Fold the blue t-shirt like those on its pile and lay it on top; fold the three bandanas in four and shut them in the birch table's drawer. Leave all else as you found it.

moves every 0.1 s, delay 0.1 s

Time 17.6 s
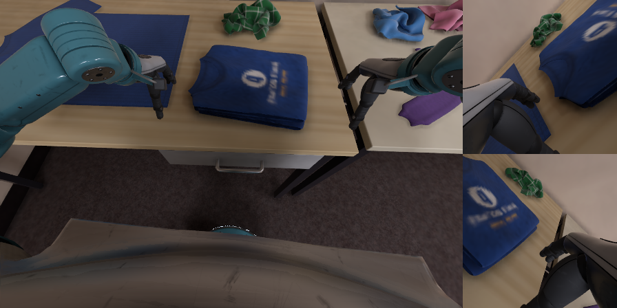C565 R569581316500600500510500600096t515488623i521606624m504606625e623562254 L458589329500600500490500400096t515512623i521394624m504394625e390564280 E506565

hold
E498489
E493464
E486433
E481411
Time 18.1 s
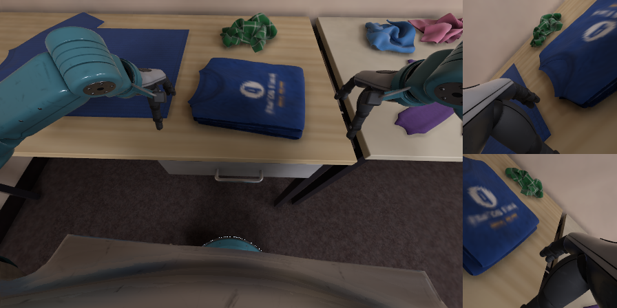C558 R567583316500600500507500600096t515488623i521606624m504606625e622565255 L456591326500600500493500400096t515512623i521394624m504394625e389566276 E504558

E481407
E485426
hold
hold
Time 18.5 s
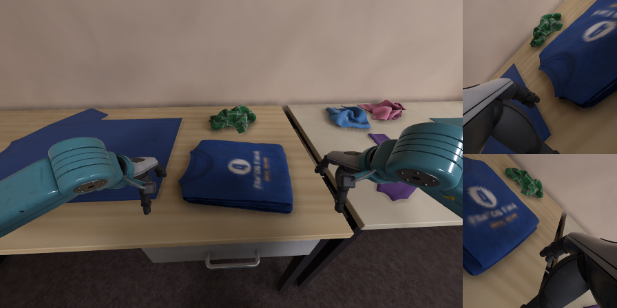C539 R561591316500600500500500600096t515488623i521606624m504606625e620572260 L449599319500600500500500400096t515512623i521394624m504394625e386574264 E500538

hold
hold
hold
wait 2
E507500
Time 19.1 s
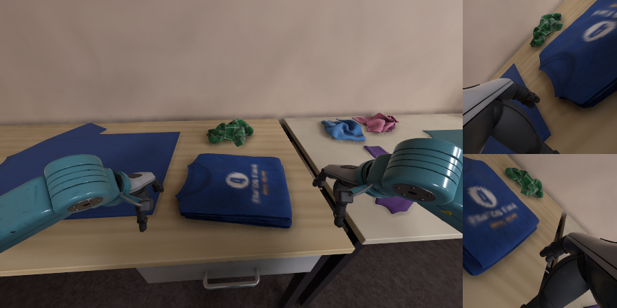C537 R560591317500600500500500600096t515488623i521606624m504606625e620573260 L449599318500600500500500400096t515512623i521394624m504394625e386575264 E500537

E528500
E561500
E594500
E617500
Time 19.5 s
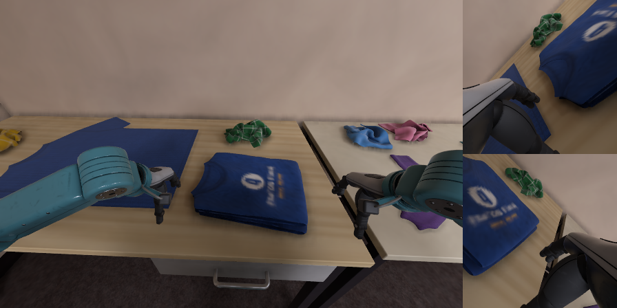C537 R578591302500600500521500598096t515488623i521606624m504606625e624573235 L469599327500600500479500402096t515512623i521394624m504394625e396575287 E512537

E625500
E615500
E589500
E554500
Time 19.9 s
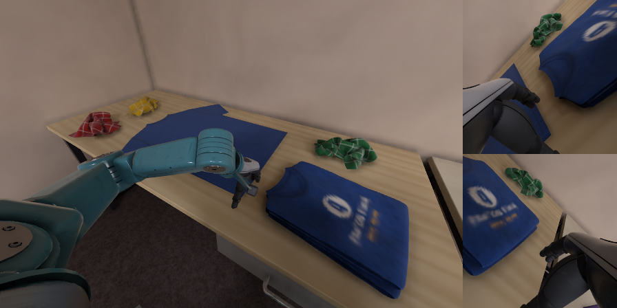C537 R606591256500600500565500576096t515488623i521606624m504606625e614573174 L522599330500600500435500424096t515512623i521394624m504394625e439575330 E541537

hold
hold
hold
hold
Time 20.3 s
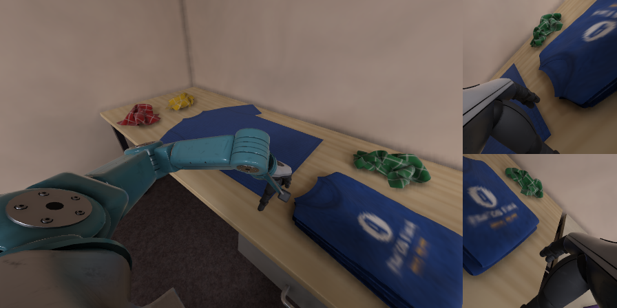C537 R608591246500600500572500570096t515488623i521606624m504606625e609573164 L531599328500600500428500430096t515512623i521394624m504394625e448575335 E546537

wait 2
E498500
E484500
E461500
E431500
E401500
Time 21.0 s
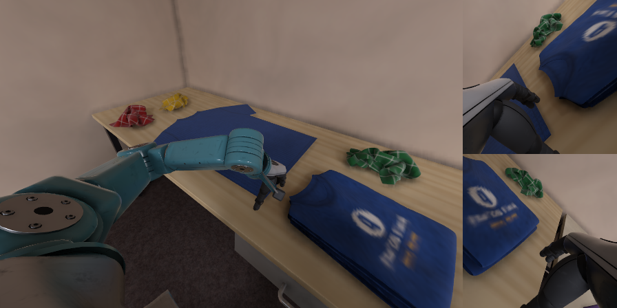C537 R605591256500600500565500576096t515488623i521606624m504606625e614573175 L522599330500600500435500424096t515512623i521394624m504394625e438575329 E540537

E375500
E355500
E343500
E339500
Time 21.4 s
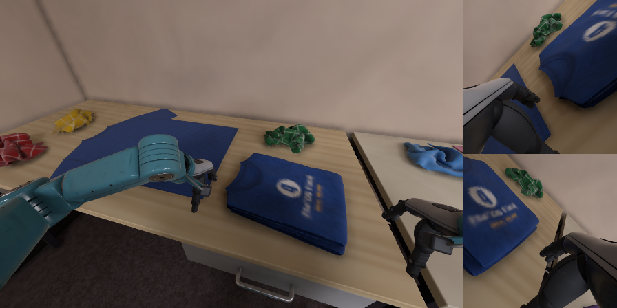C537 R574591306500600500516500599096t515488623i521606624m504606625e624573240 L465599326500600500484500401096t515512623i521394624m504394625e394575282 E509537

E343500
E356500
E376500
E403500
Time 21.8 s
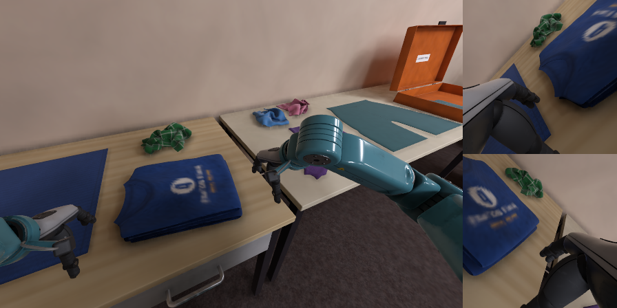C537 R509591334500600500451500587096t515488623i521606624m504606625e588573313 L410599281500600500549500413096t515512623i521394624m504394625e382575203 E471537

E435500
hold
hold
hold
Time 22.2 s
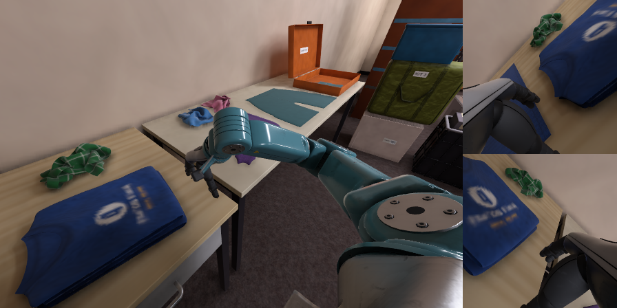C537 R478591332500600500429500570096t515488623i521606624m504606625e560573334 L398599254500600500571500430096t515512623i521394624m504394625e392575170 E455537

hold
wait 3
E503500
E517501
E539501
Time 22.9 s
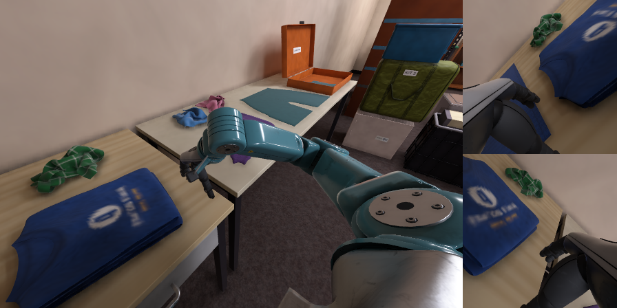C537 R478591332500600500429500570096t515488623i521606624m504606625e560573334 L398599254500600500571500430096t515512623i521394624m504394625e393575170 E455537

E565502
E591502
E616502
E637503
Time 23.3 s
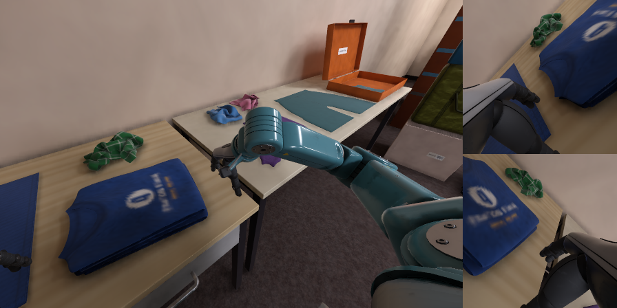C538 R509591334500600500452500588096t515488623i521606624m504606625e588573313 L410599282500600500548500412096t515512623i521394624m504394625e381575204 E471538

E654503
E666504
E673504
E676504
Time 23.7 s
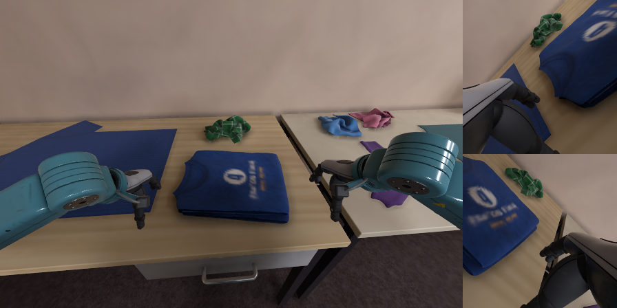C539 R582591298500600500526500596096t515488623i521606624m504606625e625572228 L475599329500600500474500404096t515512623i521394624m504394625e400574293 E515539

E673504
E666504
E653503
E636503
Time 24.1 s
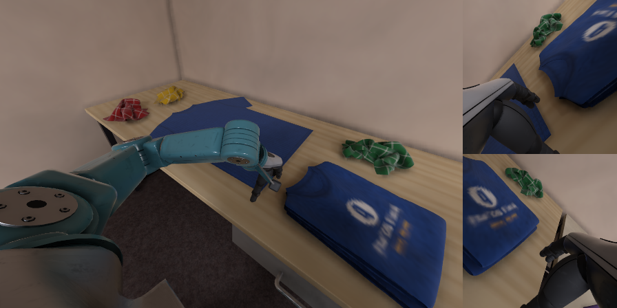C540 R610590233500600500580500561096t515488623i521606624m504606625e601572152 L544598324500600500420500439096t515512623i521394624m504394625e462574341 E553539

E615502
E590502
E563501
hold
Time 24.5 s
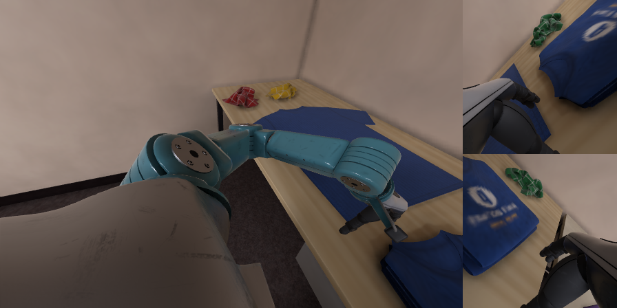C540 R601590181500600500599500516096t515488623i521606624m504606625e554572114 L585598292500600500401500484096t515512623i521394624m504394625e521573346 E581540

hold
hold
hold
hold
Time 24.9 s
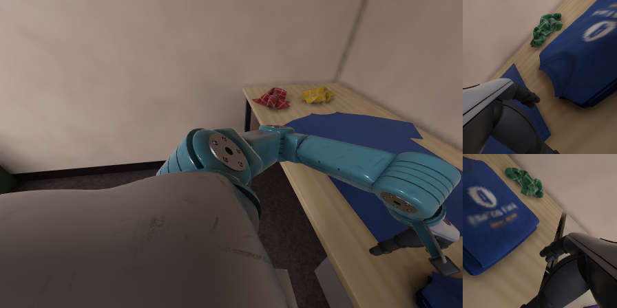C540 R596590173500600500600500508096t515488623i521606624m504606625e545572110 L590598285500600500400500492096t515512623i521394624m504394625e531573343 E586540

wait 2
E498500
E485500
E460500
E429500
E398500
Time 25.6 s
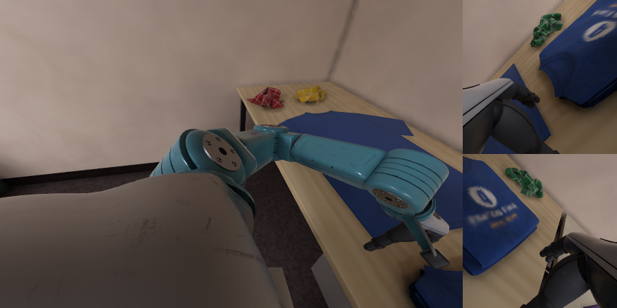C540 R601590182500600500599500517096t515488623i521606624m504606625e556572114 L584598293500600500401500483096t515512623i521394624m504394625e520573346 E580540

E372500
E353500
E343500
E342500
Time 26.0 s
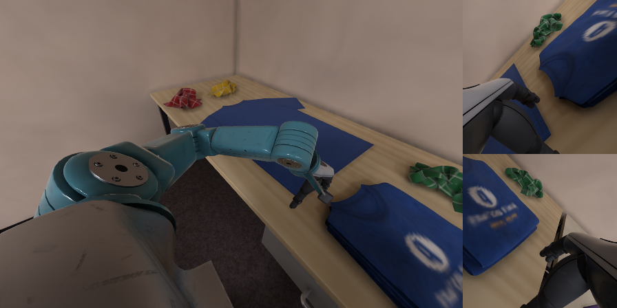C540 R609590241500600500575500566096t515488623i521606624m504606625e606572160 L536598326500600500425500434096t515512623i521394624m504394625e454573338 E549540

E350500
E367500
E392500
E423500
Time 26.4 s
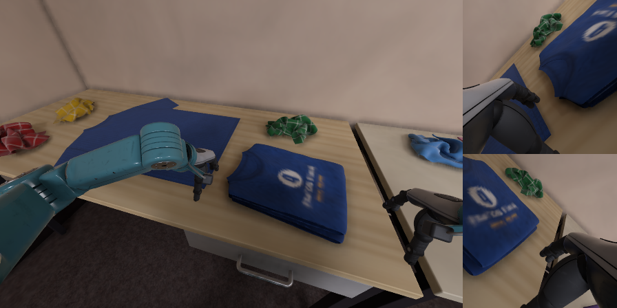C540 R578590302500600500521500598096t515488623i521606624m504606625e624572235 L469598328500600500479500402096t515512623i521394624m504394625e396573287 E512540

E455500
hold
hold
hold
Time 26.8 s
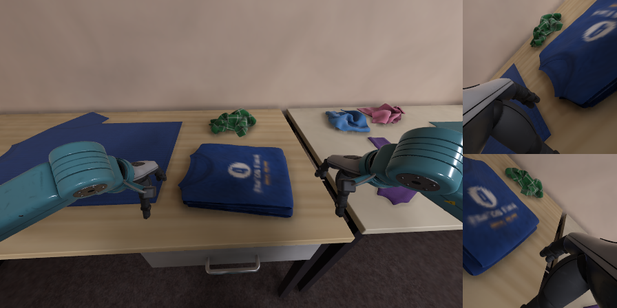C540 R561590317500600500500500600096t515488623i521606624m504606625e620572260 L449598319500600500500500400096t515512623i521394624m504394625e386573264 E500540

hold
hold
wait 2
B498505500
B495512501
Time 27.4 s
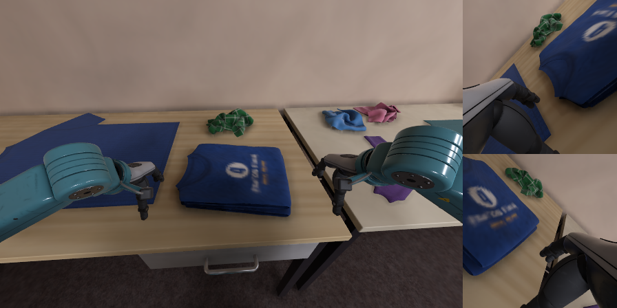C540 R560590317500600500500500600096t515488623i521606624m504606625e619572261 L448598319500600500500500400096t515512623i521394624m504394625e385573264 E500540

B492520502
B488528502
B485536502
B483542503
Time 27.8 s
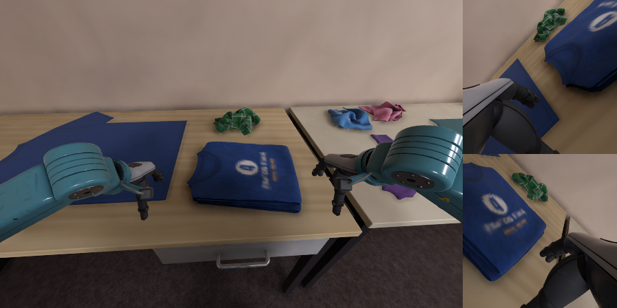C540 R560590317500600500500500600096t515488623i521606624m504606625e619572261 L448598319500600500500500400096t515512623i521394624m504394625e385573264 E500540

B480548504
B478553504
B476557504
B475560504
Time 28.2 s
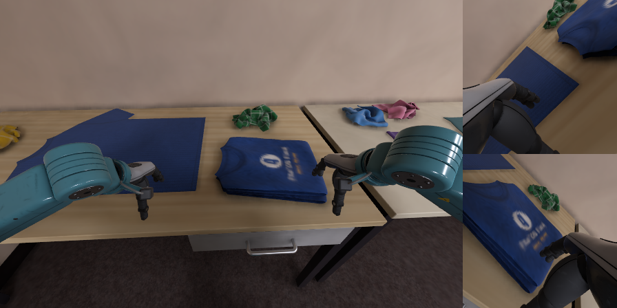C540 R560590317500600500500500600096t515488623i521606624m504606625e620572261 L448598319500600500500500400096t515512623i521394624m504394625e386573264 E500540

B474562505
B473564505
B473565505
B473564504
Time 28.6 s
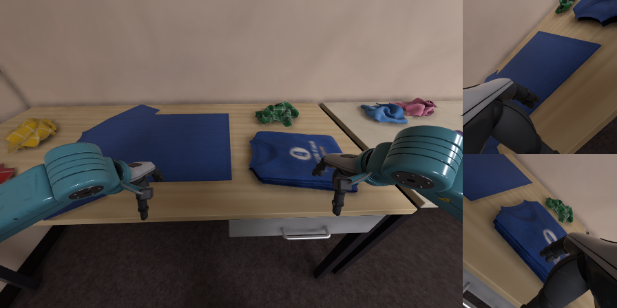C540 R560590317500600500500500600096t515488623i521606624m504606625e620572261 L449598319500600500500500400096t515512623i521394624m504394625e386573264 E500540

B474562504
B475559504
B477556505
B479552504
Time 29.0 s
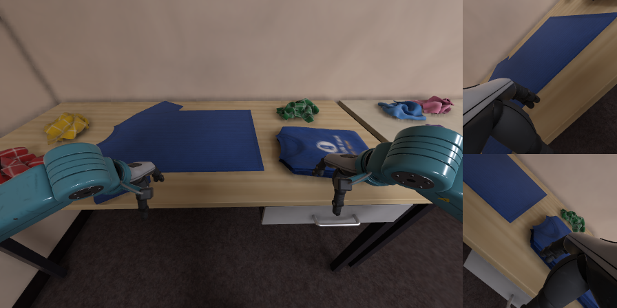C540 R560590317500600500500500600096t515488623i521606624m504606625e620572261 L449598319500600500500500400096t515512623i521394624m504394625e386573264 E500540

B481546503
B483540503
B486533503
B489526502
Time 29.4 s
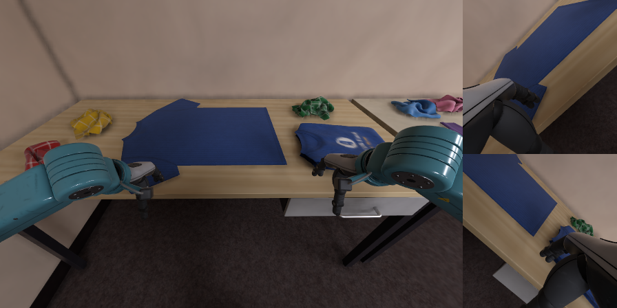C540 R560590317500600500500500600096t515488623i521606624m504606625e620572261 L449598319500600500500500400096t515512623i521394624m504394625e386574264 E500540

B493518501
B496510501
hold
hold
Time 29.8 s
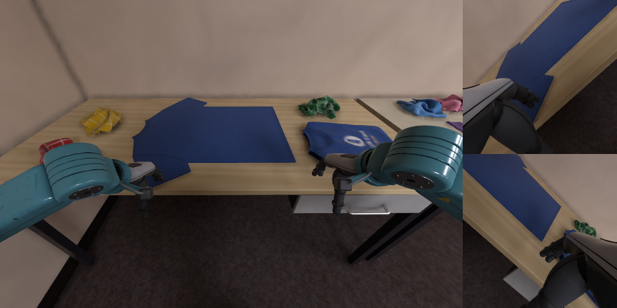C540 R560590317500600500500500600096t515488623i521606624m504606625e620572261 L449598319500600500500500400096t515512623i521394624m504394625e386573264 E500540

R500502507t500501500i500499500m500498500 L498500503500498500500t500499500i500501500m500501500
R499503515t500504501i500497501 L495501507500496500500t500496501i500503501m500502500
R498504525t500501501i500499501 L492502512500494500500t500499501i500501501
R499506531t500505501i500494501m500495500 L491503515500493500500t500495501i500506501m500505500
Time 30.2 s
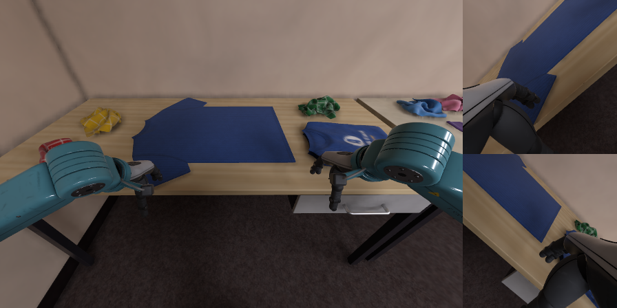C540 R560591323500600500500500600096t515490624i521604625m504605625e618572263 L447599321500600500505500400096t515510624i521396625m504395625e386574264 E500540

R498507534t500505501i500494501 L490503517500491500500t500495501i500506501m500505500
R498506535i500497500m500495500 L490503517500491500500i500503500m500505500
R498506535t500504500m500495500 L490503516500491500500t500496500m500505500
R498506534t500505500i500502498m500495500 L489502516500492500500t500495500i500498498m500505500
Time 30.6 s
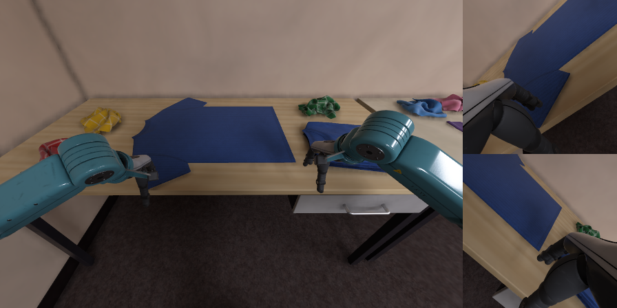C540 R559594337500600499500501600086t515496625i521595627m504599625e612573270 L442600328500600500518500402086t515504625i521405627m504401625e388574266 E500540

R498507534t500506499i500498498m500495500 L489502516501492500500t500494499i500502498m500505500
R499507535t500502499i500506498m500495500 L490502516501491500500t500498499i500494498m500505500
R498507535t500503499i500509498m500495500e481501515 L490503516500491500500t500497499i500491498m500505500
R498506534t500505500i500509499m500495500e480501515 L490503517500491501500t500496500i500491499m500505500
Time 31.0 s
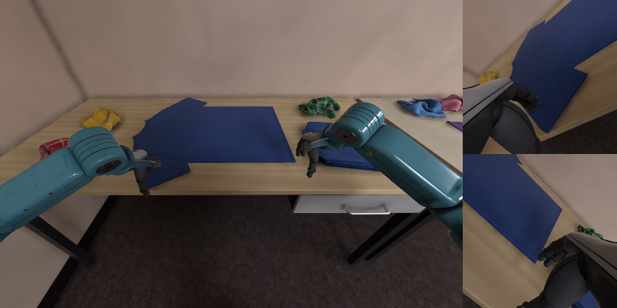C540 R558597352500600499500501600081t515501624i521600625m504592625e605573276 L438601335500600500530500405081t516499624i521400625m504408625e390575268 E500540

R498506534m500495500 L489503517500491501500t499495500m500505500
R499507534t500506500m500495500 L490503516500492500500t499494500m500505500
R499510533t500505500m500495500 L491506515500492500500m500505500
R499514532t500505500m500495500 L492509515501491500500t500495500m500505500
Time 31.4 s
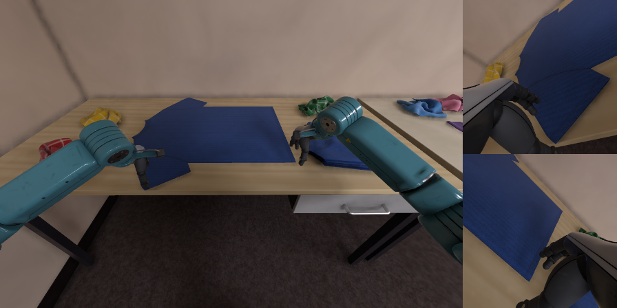C540 R558600366500600499500501600073t516507624i521604625m504586625e596572283 L434603342500600499542499409073t515493624i521396625m504414625e393575271 E500540

R499518530t499504500m500495500 L493512515501491500500t500495500m500505500
R499519528t499504500m500495500e482493512 L494514514500491500500m500505500
R500517522t500504500m500496500e485493510 L495513511500493500500t500496500m500504500
R500512516t500501500i500499500m500499500 L497509508501495500500t500498500i500502501m500501500
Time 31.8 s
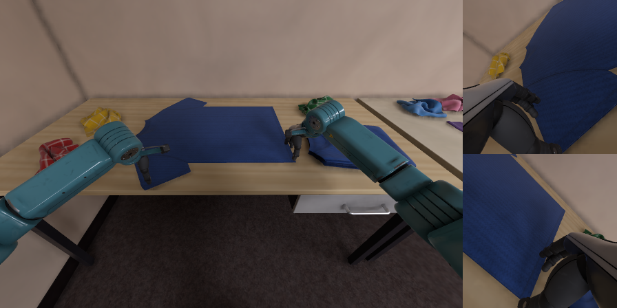C540 R558608378500600499500501600064t515512624i521604625m504580625e588569288 L431608348500600499553499415065t515488624i521396625m504420625e397577273 E500540

R500507508t501508500i500493502m500498500 Lt501489499i500509502m500503499
Rt500501500i500498500m500499500 L500501501t500498500i500504500m500501500
Rt500501500i500494500 Li500507500
Ri500491499 Li500509499
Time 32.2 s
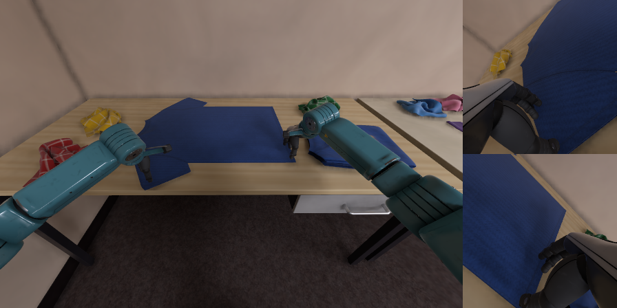C540 R557609379500600500500500600058t515515624i521597626m504579625e586569289 L431609349500600500554500416057t515484624i521404626m504421625e397577273 E500540

Ri500489500 Li500511500
Ri500489500 Lt500501500i500511500
Ri500488500 Lt500499500i500501500
Rt500509499i500496500m500497499 Lt501489499i500504500m500504499
